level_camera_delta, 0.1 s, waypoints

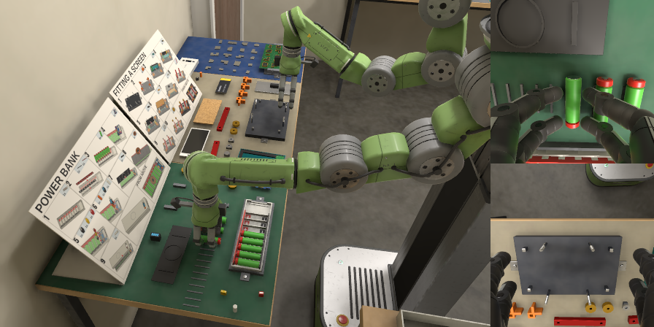R 157 761 1150, 0 100 0, -15 0 -99, 126, tips 18 -74 147, 18 74 147, -18 74 147, -18 -74 147. L -87 871 620, 0 100 -1, 17 0 98, 20, tips 18 18 147, 18 -18 147, -18 -18 147, -18 18 147. Base. Camera 899, 1 69 72, 100 -1 0

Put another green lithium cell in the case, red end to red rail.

R500500500 L500510500500499501499t500500500i500501500m500501500r500500500 B500500500
